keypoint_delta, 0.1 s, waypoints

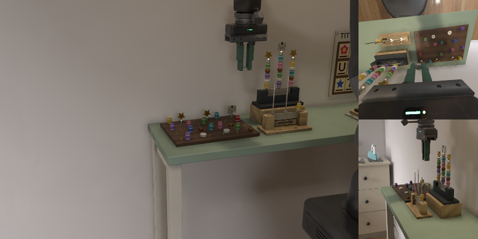R 188 236 1155, 0 100 0, -96 0 -27, 16. Camera 1262, 0 33 95, 100 1 0

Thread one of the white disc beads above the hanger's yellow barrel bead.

R566481489495500499504500501
